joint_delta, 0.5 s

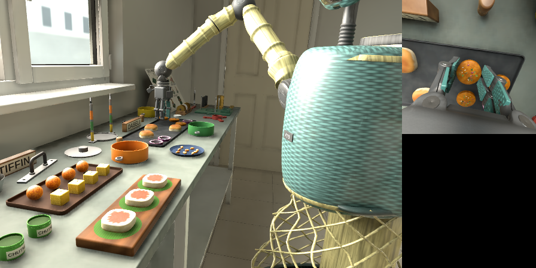R joints 163 41 -21 106 140 48 25, 580 -639 47, 0 0 -100, -52 -85 0, 51. Torso joints 476. Camera 640 855 331, -17 -95 -24, -99 16 5

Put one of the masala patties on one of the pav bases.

R550443548545529548525498
